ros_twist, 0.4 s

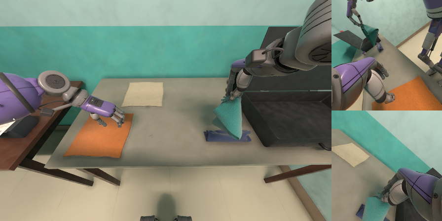R 429 -204 292, 1 -6 -100, 100 0 1, 0, tips 15 36 125, 22 51 126, 2 48 126, -12 47 122. L 429 231 123, 0 -2 -100, 0 100 -2, 50, tips 15 -15 124, 21 -79 125, 4 -79 125, -13 -80 122. Base. Head 0 49. Camera 162 0 518, 66 0 -75, 0 -100 0

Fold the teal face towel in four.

right_twist: {linear: {x: 0.000, y: 0.000, z: 0.000}, angular: {x: 0.00, y: 0.00, z: 0.00}}
right_gripper: {position: 0.000}
right_thumb: {thumb_x: 0.000, thumb_y: 0.000, thumb_z: 0.000}
right_index: {index_x: 0.000, index_y: 0.000, index_z: 0.000}
right_middle: {middle_x: 0.000, middle_y: 0.000, middle_z: 0.000}
right_ring: {ring_x: 0.000, ring_y: 0.000, ring_z: 0.000}
left_twist: {linear: {x: 0.000, y: 0.000, z: 0.000}, angular: {x: 0.00, y: 0.00, z: 0.00}}
left_gripper: {position: 0.050}
left_thumb: {thumb_x: 0.000, thumb_y: 0.000, thumb_z: 0.000}
left_index: {index_x: 0.000, index_y: 0.000, index_z: 0.000}
left_middle: {middle_x: 0.000, middle_y: 0.000, middle_z: 0.000}
left_ring: {ring_x: 0.000, ring_y: 0.000, ring_z: 0.000}
cmd_vel: {linear: {x: 0.000, y: 0.000}, angular: {z: 0.000}}
head: {pan: 0.00, tilt: 0.00}
